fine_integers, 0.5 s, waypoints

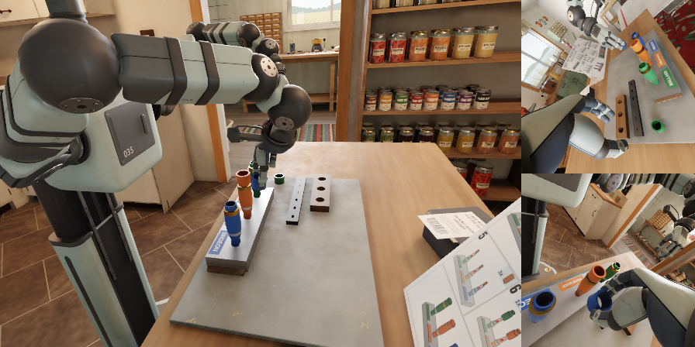R 441 -41 173, -20 -7 -98, -33 95 0, 28, tips 13 19 104, 20 59 106, 5 59 105, -8 35 50. L 436 278 218, 0 1 -100, -56 83 0, 39, tips 12 -13 105, 20 -65 106, 5 -65 105, -9 -34 55. Base. Camera 582 -566 460, -23 86 -45, 97 22 -8
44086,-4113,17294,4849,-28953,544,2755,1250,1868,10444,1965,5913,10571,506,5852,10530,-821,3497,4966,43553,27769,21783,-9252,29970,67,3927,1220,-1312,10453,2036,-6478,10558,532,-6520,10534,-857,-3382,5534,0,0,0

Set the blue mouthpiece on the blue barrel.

39826,-9338,17479,4731,-28265,663,1335,1172,2468,10345,1917,5597,10527,506,5650,10445,-819,3499,4978,43549,27710,21791,-9251,29967,80,3888,1230,-1359,10452,2044,-6406,10556,528,-6487,10530,-857,-3375,5482,-20,-1,0
